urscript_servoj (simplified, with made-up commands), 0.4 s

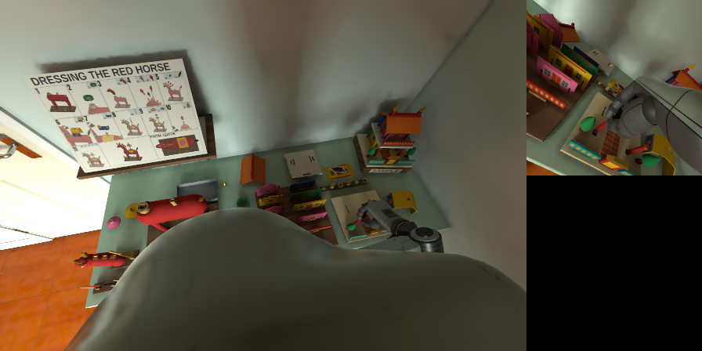R joints 94 17 87 43 -98 -77, 193 -492 111, 9 -1 -100, 99 -14 9, 0, tips 20 46 148, 30 64 149, 8 66 149, -13 51 68. Torso joints 675. Base. Head -19 60. Camera 92 -22 910, 47 -16 -87, -33 -95 0
servoj([1.6361, 0.2903, 1.5244, 0.7459, -1.7026, -1.3463])
rq_move(255)
set_thumb([0.020, 0.046, 0.148])
set_index([0.030, 0.064, 0.149])
set_middle([0.008, 0.066, 0.149])
set_ring([-0.013, 0.051, 0.068])
set_torso([0.675])
set_base([0.000, 0.000, 0.0000])
set_head([-0.3328, 1.0545])

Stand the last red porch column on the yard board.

servoj([1.6344, 0.2952, 1.5162, 0.7375, -1.7067, -1.3483])
rq_move(254)
set_thumb([0.021, 0.055, 0.145])
set_index([0.029, 0.061, 0.148])
set_middle([0.007, 0.061, 0.147])
set_base([0.000, 0.000, -0.0001])
